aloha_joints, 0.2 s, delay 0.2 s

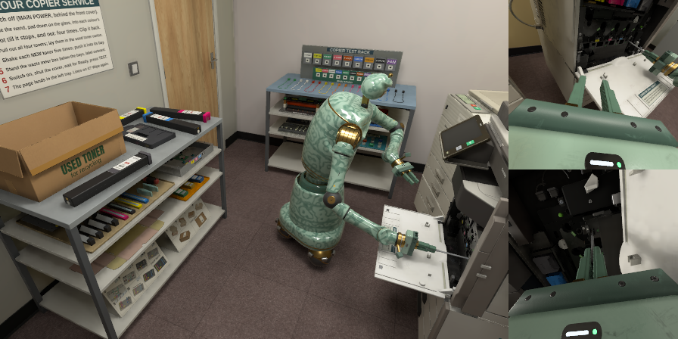R joints 15 30 3 80 -7 18 -61, 629 -451 598, 100 1 -2, -2 0 -100, 4. L joints 80 35 -103 124 -5 -66 -75, 529 -9 675, 73 -59 -35, -63 -78 0, 28. Torso joints 94. Base. Camera 330 -1739 1629, -36 79 -50, 91 41 0
[1.400, 0.605, -1.806, 2.162, -0.081, -1.144, -1.301, 0.25, 0.269, 0.529, 0.060, 1.403, -0.122, 0.315, -1.073, 0.03, 0.094, 0.000, 0.000, 0.000]

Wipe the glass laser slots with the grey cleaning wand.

[1.401, 0.605, -1.806, 2.161, -0.081, -1.143, -1.301, 0.25, 0.422, 0.552, -0.037, 1.283, -0.121, 0.267, -1.027, 0.00, 0.094, 0.000, 0.000, 0.000]
